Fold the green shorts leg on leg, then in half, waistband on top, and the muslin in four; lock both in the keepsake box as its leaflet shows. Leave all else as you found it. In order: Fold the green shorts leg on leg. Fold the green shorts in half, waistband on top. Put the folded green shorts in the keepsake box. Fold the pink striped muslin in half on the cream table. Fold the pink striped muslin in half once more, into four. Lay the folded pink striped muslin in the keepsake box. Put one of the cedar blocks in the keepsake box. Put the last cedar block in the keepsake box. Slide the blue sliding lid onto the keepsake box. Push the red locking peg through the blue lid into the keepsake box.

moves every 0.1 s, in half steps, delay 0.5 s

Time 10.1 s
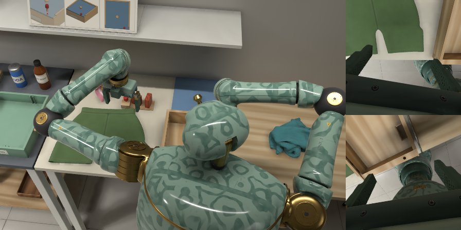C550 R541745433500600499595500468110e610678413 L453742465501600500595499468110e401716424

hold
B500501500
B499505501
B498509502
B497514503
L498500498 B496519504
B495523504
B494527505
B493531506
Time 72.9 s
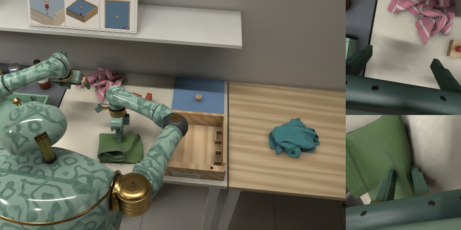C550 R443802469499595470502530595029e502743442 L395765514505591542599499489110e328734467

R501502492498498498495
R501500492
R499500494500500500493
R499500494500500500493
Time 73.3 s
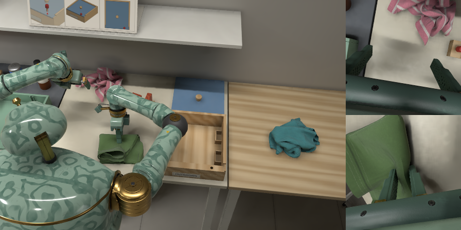C550 R443802468499594467502533594022e502743442 L395765514505591542599499489110e328734467

R499500494500500500495
R499500496500500500495
R500502498500500500495
hold
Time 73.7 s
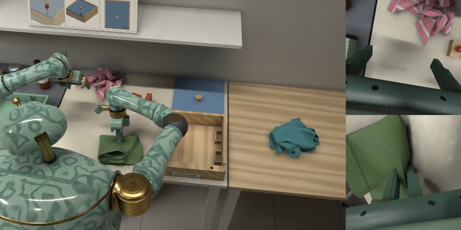C550 R443802466500594466502534594014e502743442 L395765514505591542599499489110e328734467

hold
hold
hold
hold
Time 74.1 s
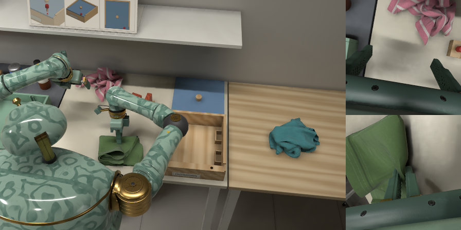C550 R443802466500594466502534594009e502743442 L395765514505591542599499489110e328734467

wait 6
R499486496498502500500
R497468494496502501500
R497458496494500501500
R497456496494500501500
R497454496494500501500
R497450496492500501500
R499448494494502499500
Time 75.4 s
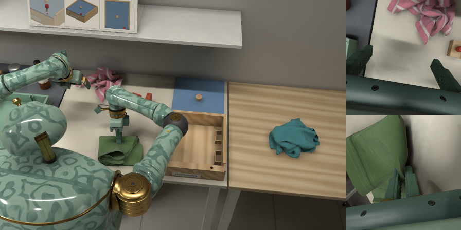C550 R443800465499594465502535593009e502742442 L395765514505591542599499489110e328734467

R499448494496504499500
R501444496498506500500
R505440495498508500500
R508444497500508500500e509472493
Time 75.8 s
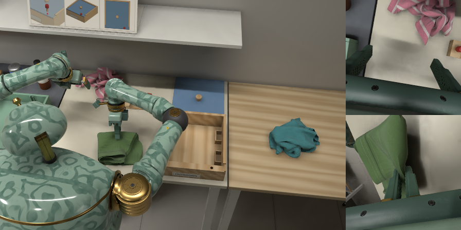C550 R443791464499592460502540592009e502736443 L395765514505591542599499489110e328734467

R506466499
hold
hold
hold
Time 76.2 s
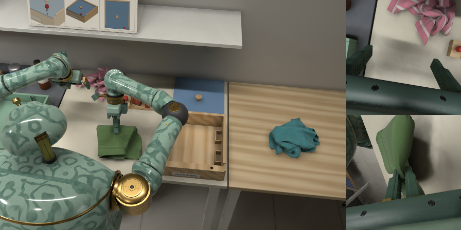C550 R443779464498591458505542591009e501727443 L395765514505591542599499489110e328734467

R500498498
hold
hold
hold
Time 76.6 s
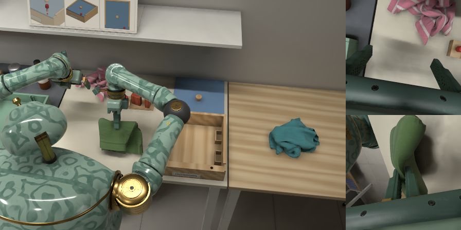C550 R444774464497591458508542590009e503723441 L395765514505591542599499489110e328734467

hold
R504486497504504499500
R506472497510506499500
R508462497514508498500
R510460499514508498500
R510460499512508498500
R512462498512508498500
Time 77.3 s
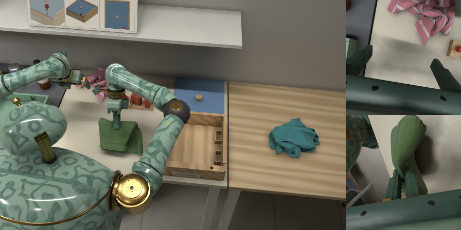C550 R444773464497591458508542590009e503723441 L395765514505591542599499489110e328734467

R514462498514510496500
R514462498516510496500
R516464498516510496500
R518468500516510498500
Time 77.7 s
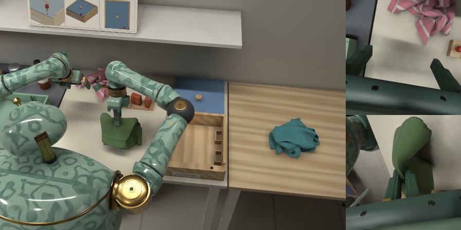C550 R446767464496594466513534593009e506718439 L395765514505591542599499489110e328734467

R518474500516510498500
R520478499516512496500
R522484497510516497500
R524488499504520499500
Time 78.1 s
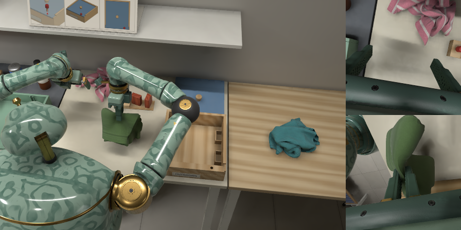C550 R448759464496597476520524595009e510713435 L395765514505591542599499489110e328734467

R528490498500520502500
R530490496498522500500
R532490496498522500500
R534490496500522500500
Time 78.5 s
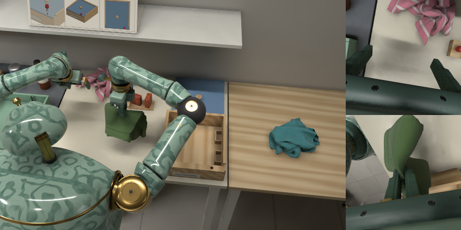C550 R452754464496599488527513595008e515709431 L396765514505591542599499489110e328734467

R538490497500524500500
R540492497498524500500
R542492496498524500500
R542492496500524500500
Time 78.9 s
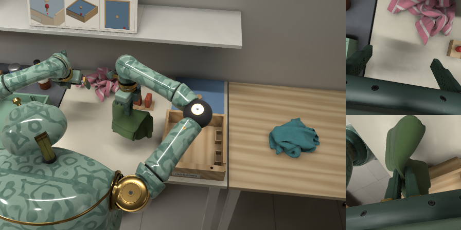C550 R458752464495599490542511590008e519707426 L396765514505591542599499489110e328734467

R542494496500524500500
R544496496498524500500
R544494498498524500500
R542496498500524500500
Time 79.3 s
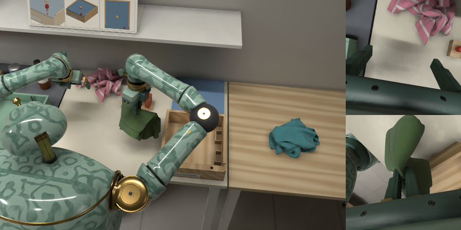C550 R466750463493599490556512582008e524706421 L395765514505591542599499489110e328734467

R542496496500524500500
R540498497500524500500
R540498499498524502500
R538498499499522504500
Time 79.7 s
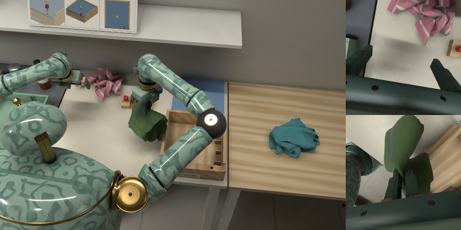C550 R475749463491599491570513571008e529706415 L395765514505591542599499489110e328734467

R538498497499522504500
R538500497499522504500
R536502497499522504500
R534502498499522504500
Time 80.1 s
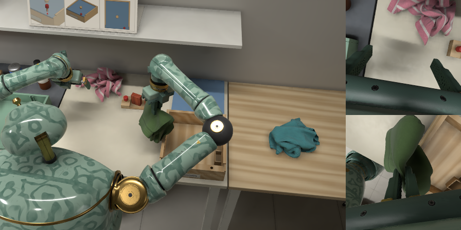C550 R484749463489599492581514557008e533707409 L395765514505591542599499489110e328734467

R534502498500522502500
R534502498500520502500
R534502498499520504500
R532502500499520504500
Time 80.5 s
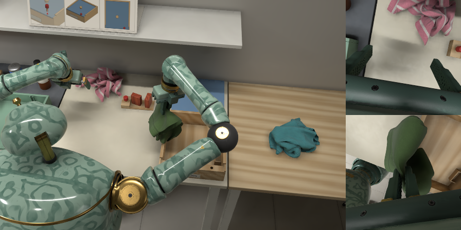C550 R492749463484599493589517543008e537709405 L396765514505591542599499489110e328734467

R530502500499518504500
R530504498500518502500
R530504498500518502500
R528504498498516502500
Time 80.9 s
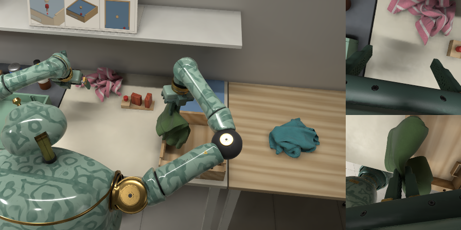C550 R500749462481598495594520529008e540711400 L395765514505591542599499489110e328734467

R528504498499516504500
R526504499498516502500
R526504497500514502500
R522504497500512502500
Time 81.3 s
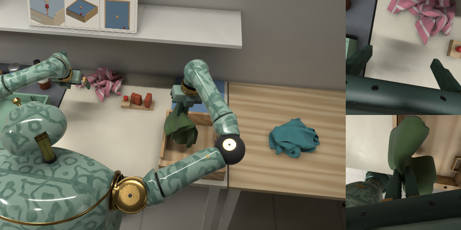C550 R506750463477597497596523515008e542713397 L395765514505591542599499489110e328734467

R514502498500508502500
hold
hold
hold
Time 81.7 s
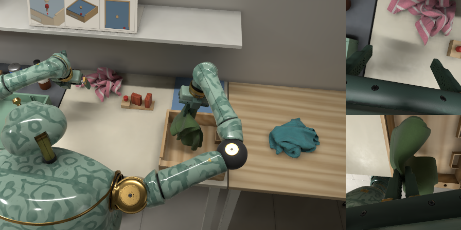C550 R513752463475597499597525503008e543714394 L396765514505591542599499489110e328734467

hold
hold
hold
hold
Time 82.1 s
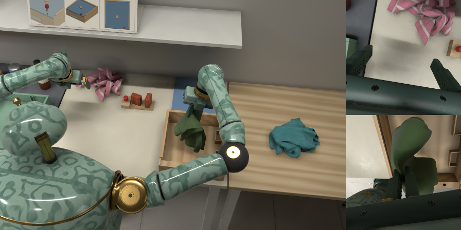C550 R516752463474597501597526498008e544716392 L396765514505591542599499489110e328734467

hold
hold
hold
hold
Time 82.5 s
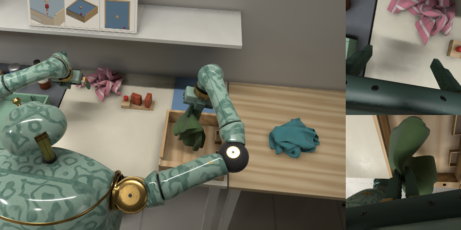C550 R516752463474597501597526498008e544716392 L396765514505591542599499489110e328734467

hold
hold
hold
hold
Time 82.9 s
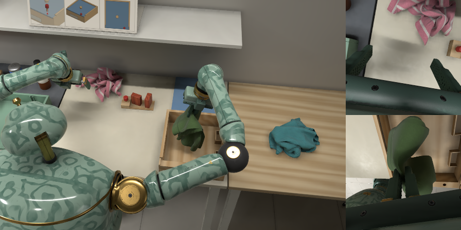C550 R516752463474597501597526498008e544716392 L396765514505591542599499489110e328734467

hold
hold
hold
hold
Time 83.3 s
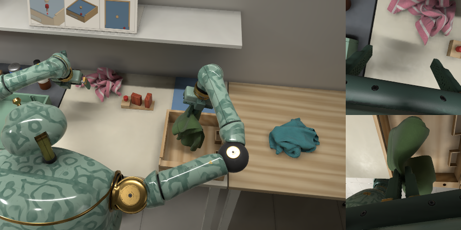C550 R516752463474597501597526498008e544716392 L396765514505591542599499489110e328734467

hold
hold
hold
hold
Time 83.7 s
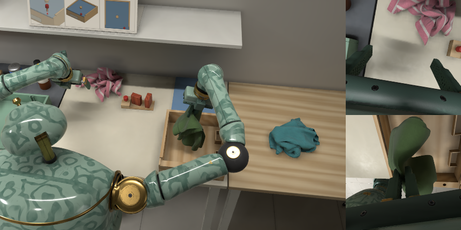C550 R516752463474597501597526498008e544716392 L396765514505591542599499489110e328734467

hold
hold
hold
hold
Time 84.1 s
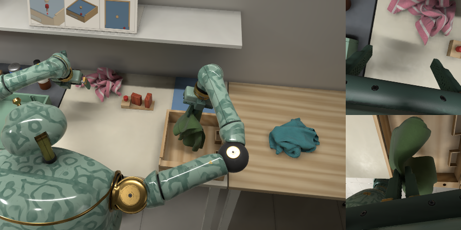C550 R516752463474597501597526498008e544716392 L396765514505591542599499489110e328734467

hold
hold
hold
hold
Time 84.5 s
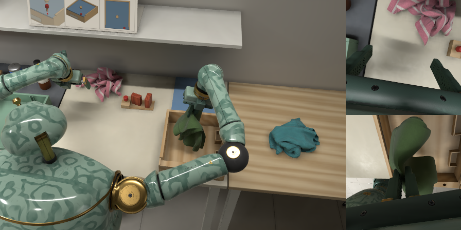C550 R516752463474597501597526498008e544716392 L396765514505591542599499489110e328734467

hold
hold
hold
hold
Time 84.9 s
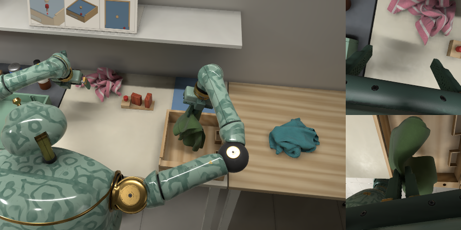C550 R516752463474597501597526498008e544716392 L396765514505591542599499489110e328734467

hold
hold
hold
hold
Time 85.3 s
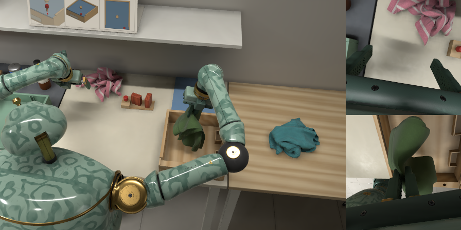C550 R516752463474597501597526498008e544716392 L396765514505591542599499489110e328734467

hold
hold
hold
hold
